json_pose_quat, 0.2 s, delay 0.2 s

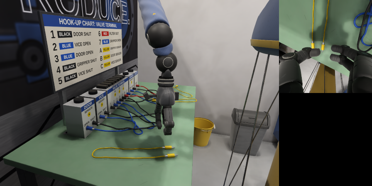R 556 15 923, 0 15 -99, 5 -99 -15, 28, tips 0 -26 159, 15 25 160, -15 24 160. Base. Camera 673 596 1287, -3 -94 -33, -100 3 0
{"arm": {"position": [0.556, 0.015, 0.923], "rotation": [0.074, -0.997, -0.023, -0.004], "gripper": 0.028, "thumb": [0.000, -0.026, 0.159], "index": [0.015, 0.025, 0.160], "middle": [-0.015, 0.024, 0.160]}, "base": [0.000, 0.000, 0.000]}

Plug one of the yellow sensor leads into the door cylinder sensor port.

{"arm": {"position": [0.548, 0.033, 0.895], "rotation": [0.080, -0.995, -0.064, 0.000], "middle": [-0.015, 0.025, 0.160]}}
